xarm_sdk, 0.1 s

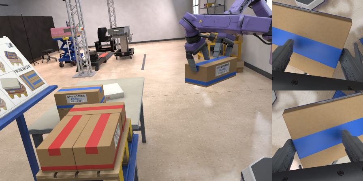R 435 98 330, 22 27 -94, 59 73 35, 94. L 546 235 332, -23 -28 -93, 59 72 -36, 94. Base. Camera 573 1296 565, 27 -91 -32, -96 -25 -9
right.set_servo_cartesian([435.1, 97.6, 330.5, 159.3, 0.0, 140.9])
right.set_gripper_position(850)
left.set_servo_cartesian([546.5, 234.8, 331.7, -158.8, 0.0, 140.7])
left.set_gripper_position(850)
base.move(0.0, 0.0, 0.0)

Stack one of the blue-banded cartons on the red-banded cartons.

right.set_servo_cartesian([439.7, 100.8, 334.2, 157.1, -0.2, 140.6])
left.set_servo_cartesian([541.9, 225.6, 333.2, -156.9, 0.1, 140.1])
base.move(-34.8, -1.4, 5.1)
